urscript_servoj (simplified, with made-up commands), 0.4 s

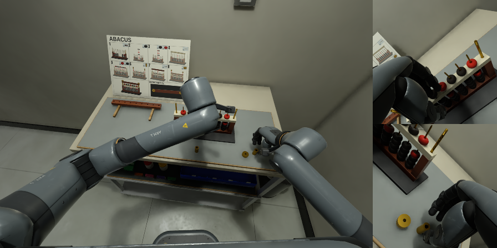R joints -19 47 -12 133 19 -64 34, 442 -295 72, 1 0 -100, 100 2 1, 27, tips 17 25 124, 25 68 125, 6 68 125, -13 40 66. L joints 43 18 -56 109 15 -92 60, 527 -76 172, 1 0 -100, -98 21 -1, 26, tips 17 -26 123, 25 -68 125, 6 -68 125, -13 -40 65. Torso joints 686. Camera 125 -2 634, 62 -2 -79, -3 -100 0
right: servoj([-0.3313, 0.8185, -0.2090, 2.3209, 0.3320, -1.1189, 0.5937])
right: rq_move(184)
right: set_thumb([0.017, 0.025, 0.124])
right: set_index([0.025, 0.068, 0.125])
right: set_middle([0.006, 0.068, 0.125])
right: set_ring([-0.013, 0.040, 0.066])
left: servoj([0.7494, 0.3083, -0.9690, 1.8952, 0.2537, -1.6082, 1.0470])
left: rq_move(186)
left: set_thumb([0.017, -0.026, 0.123])
left: set_index([0.025, -0.068, 0.125])
left: set_middle([0.006, -0.068, 0.125])
left: set_ring([-0.013, -0.040, 0.065])
set_torso([0.686])

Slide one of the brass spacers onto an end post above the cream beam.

right: servoj([-0.3309, 0.8181, -0.2104, 2.3201, 0.3300, -1.1188, 0.5942])
right: rq_move(183)
right: set_index([0.026, 0.068, 0.125])
left: servoj([0.5757, 0.4167, -1.0927, 2.0121, 0.1480, -1.4923, 1.0538])
left: rq_move(184)
left: set_middle([0.006, -0.069, 0.125])
left: set_ring([-0.013, -0.040, 0.066])
